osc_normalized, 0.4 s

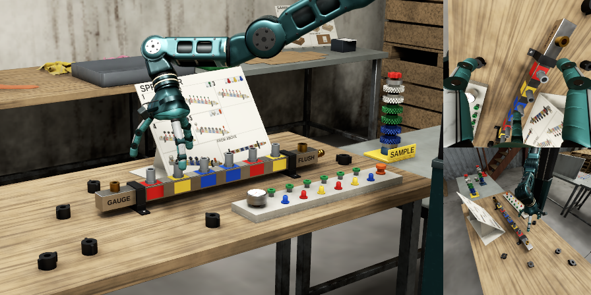R 518 274 157, 4 -2 -100, 90 -43 5, 148, tips 0 -83 153, 72 42 153, -72 42 153. Base. Camera -575 1468 647, 59 -76 -28, -79 -62 0

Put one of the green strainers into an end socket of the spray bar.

[-0.044, -0.075, -0.035, 0.012, 0.009, -0.162, -0.60, 0.000, 0.075, 0.001, -0.078, -0.046, 0.002, 0.079, -0.046, 0.002, 0.000, 0.000, 0.000]
